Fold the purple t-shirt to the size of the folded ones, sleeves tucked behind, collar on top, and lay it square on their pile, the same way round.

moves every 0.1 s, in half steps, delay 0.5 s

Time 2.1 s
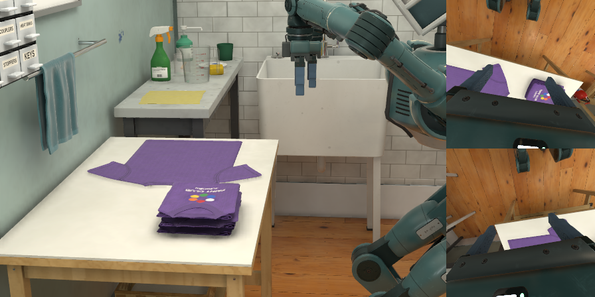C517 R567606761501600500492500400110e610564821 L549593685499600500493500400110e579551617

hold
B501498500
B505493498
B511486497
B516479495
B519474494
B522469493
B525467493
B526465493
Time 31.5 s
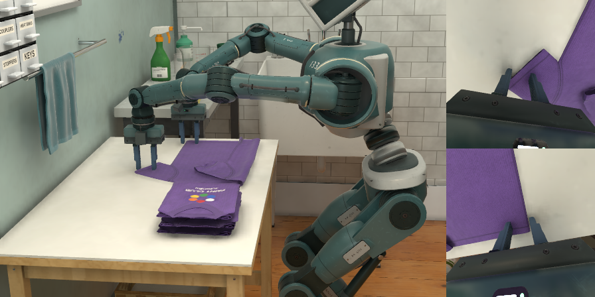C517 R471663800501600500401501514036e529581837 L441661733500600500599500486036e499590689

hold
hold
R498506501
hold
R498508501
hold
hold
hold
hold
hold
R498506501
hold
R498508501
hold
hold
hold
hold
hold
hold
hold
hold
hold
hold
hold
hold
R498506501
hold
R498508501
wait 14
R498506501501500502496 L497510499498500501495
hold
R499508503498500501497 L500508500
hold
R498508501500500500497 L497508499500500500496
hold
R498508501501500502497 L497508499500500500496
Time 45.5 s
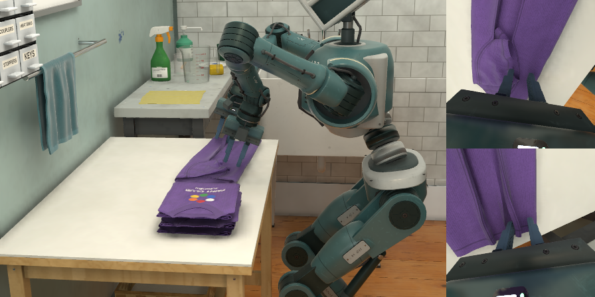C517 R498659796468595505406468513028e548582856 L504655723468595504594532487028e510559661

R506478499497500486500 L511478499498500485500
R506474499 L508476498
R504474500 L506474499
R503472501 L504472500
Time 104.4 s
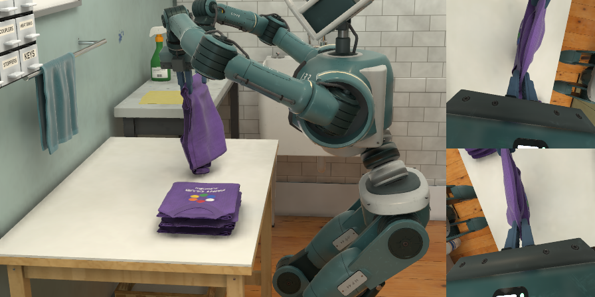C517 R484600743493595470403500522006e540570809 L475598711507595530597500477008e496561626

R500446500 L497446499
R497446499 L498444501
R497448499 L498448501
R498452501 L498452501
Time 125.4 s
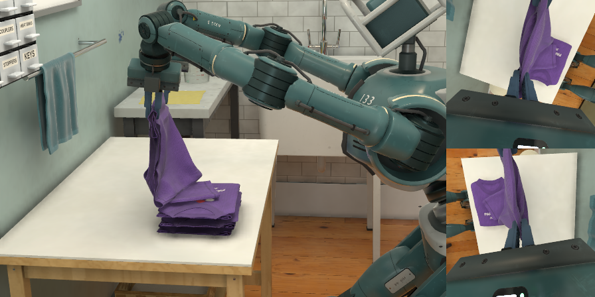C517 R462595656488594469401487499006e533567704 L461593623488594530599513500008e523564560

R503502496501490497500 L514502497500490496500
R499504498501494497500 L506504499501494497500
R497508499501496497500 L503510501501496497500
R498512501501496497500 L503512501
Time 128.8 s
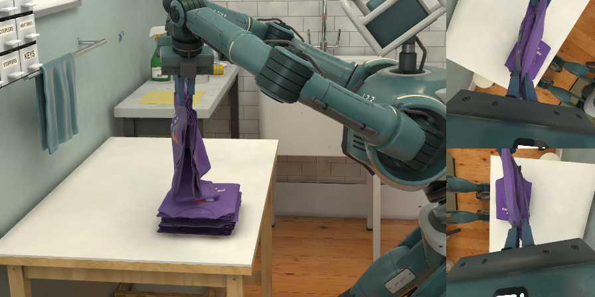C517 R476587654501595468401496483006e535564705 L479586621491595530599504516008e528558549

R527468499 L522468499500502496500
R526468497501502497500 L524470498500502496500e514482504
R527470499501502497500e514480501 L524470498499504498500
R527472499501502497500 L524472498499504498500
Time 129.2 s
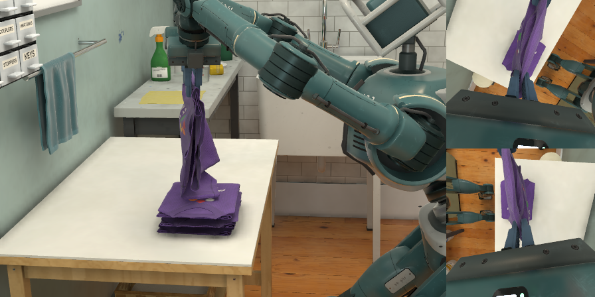C517 R481582654501595469401497486006e537561707 L484580620493595530599503514008e530556548

R525474500499502498500 L522474499
R522480499499504498500 L520480498501502497500
R524484498 L520484498
R524486498 L520484498500502500500
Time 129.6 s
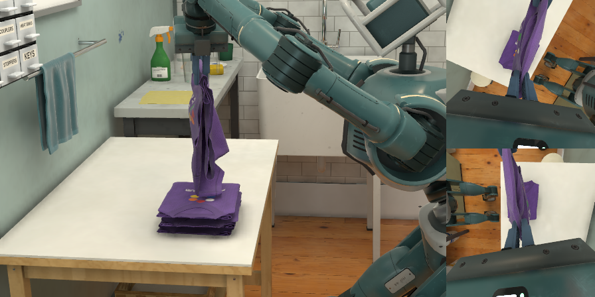C517 R486575653503595469401499488006e539558708 L489574620496595531599501512008e532553549

R522486499500502500500 L520486498
R518488499 L517488497
R515492498 L515492498
R512498498 L511498499
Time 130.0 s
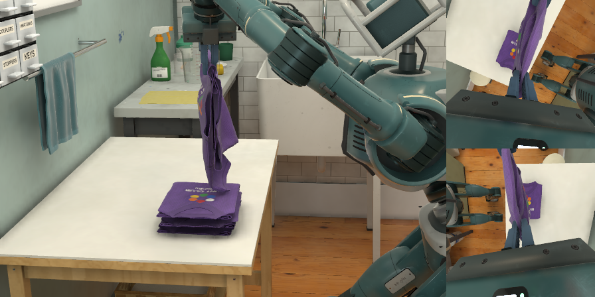C517 R492570653503595469400500490006e542555709 L493568620497595531600500510008e534550549

R509502500 L507502501
R504508500 L504510500
R503516501 L504516500500502500500
R503522501 L503522498
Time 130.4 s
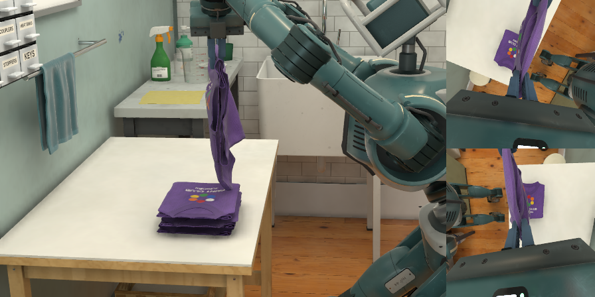C517 R496567653503595469400500492006e544554711 L498565619497595531600500509008e535549547

R503522501 L503522498
R502522499 L502522499
R502520499 L500522500
R497518502 L498518501
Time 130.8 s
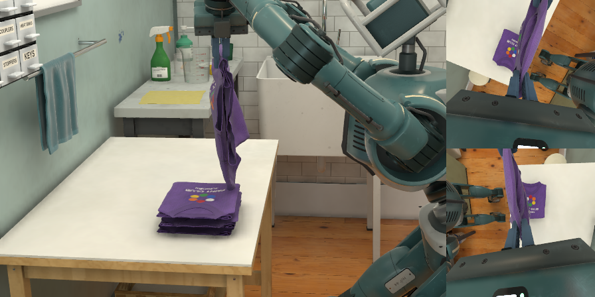C517 R498567652503595469400500491006e545554713 L499566619497595531600500509008e536549546

R492516502 L493514499
R485514502 L485514502
R478514501 L478514501
R473514501 L473514501
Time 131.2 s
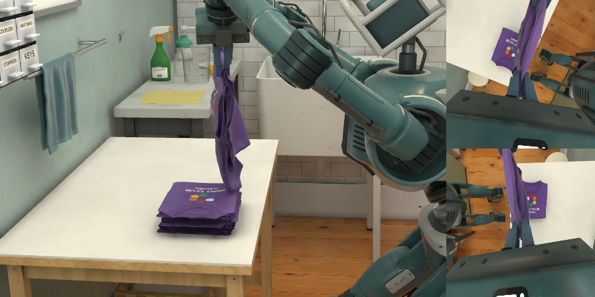C517 R499572652503595469400500491006e545556715 L500570619497595531600501508008e535551544

R470512500 L471512502
R470512503 L470512503
R470514503 L470514503
R471516502 L473516501
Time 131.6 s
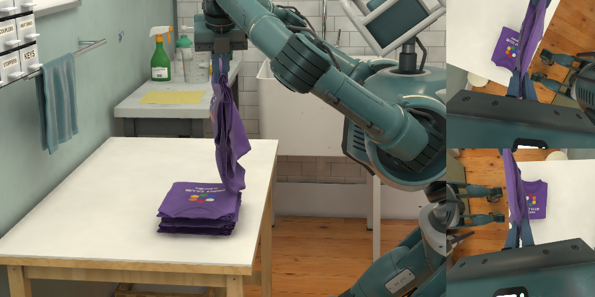C517 R497575653503595469400500491006e544558716 L498574619497595531600500508008e534552543

R476516502501500502500 L476516502
R478516501 L476516502
R476518502 L476518502
R476520502 L478520501
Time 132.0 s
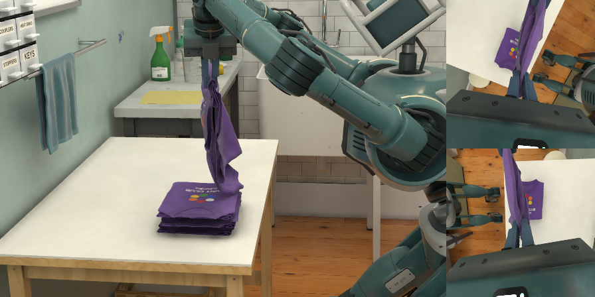C517 R491578653503595469400500491006e541559713 L492577620497595531600500508008e532554546

R478520501 L478520501501500502500
R479520503501500502500 L479520503
R479520503 L479518500
R480518502 L480518502
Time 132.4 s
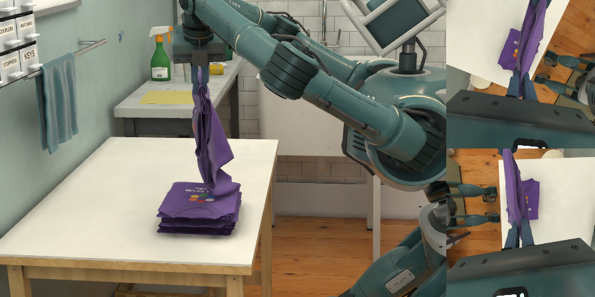C517 R486582654502595469400500491006e539561711 L487580620498595531600500508008e530556548

R479516500499500503500 L480518502499500503500e497502506
R480516502 L480516502
R483516503 L482514501
R482516501 L482516501
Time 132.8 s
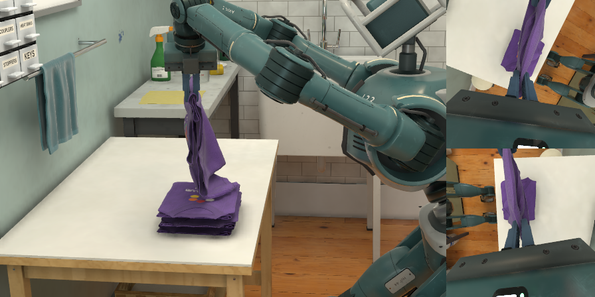C517 R481586654502595469400499491006e537563709 L482584621497595531600501508008e528559549

R482514501 L482516501
R484514500501500502500 L484514500501498502500
R485514502 L485514502
R485514502 L485514502499500503500
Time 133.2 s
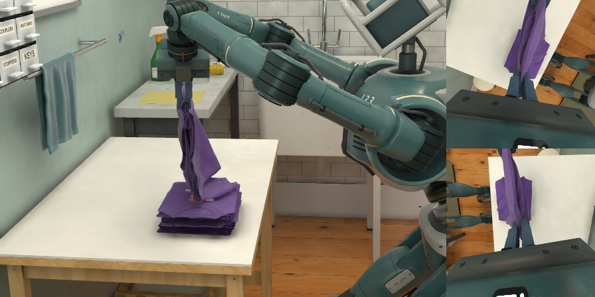C517 R477590654501595469400498491006e536565708 L478588621496595531600502508008e527560550

R485514502499500503500 L485514502
R487512501 L487512501
R489510501 L489510501
R488510500 L489510501
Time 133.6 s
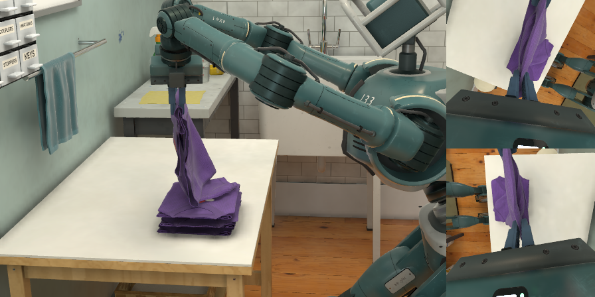C517 R473593654500595469400498491006e534567706 L474592621495595531600503508008e526562552

R489510501 L488510500501500502500
R489510501 L488510500
R489508501499502503500 L491508500
R491508500 L492508502498500501500
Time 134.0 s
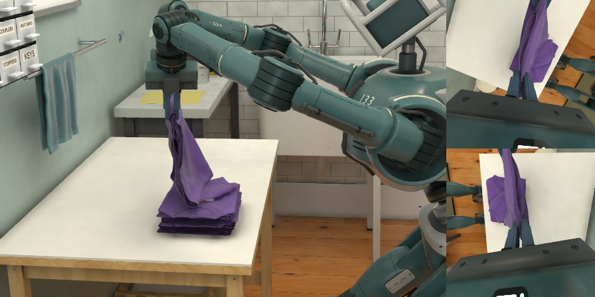C517 R470596655499595469400496491006e533568705 L471594621494595530600504508008e524563553

R494506501 L494506501
R496504500 L496504500
hold
hold
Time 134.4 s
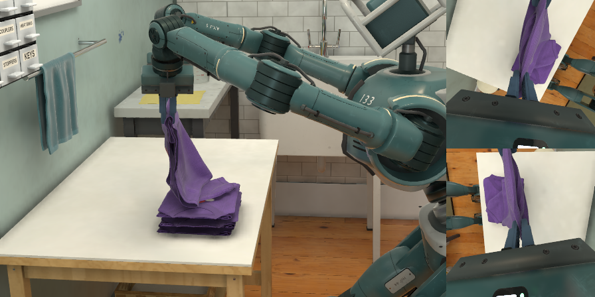C517 R467598655499595469400496491006e532569703 L468597622493595531600505508008e524564554

hold
hold
hold
hold
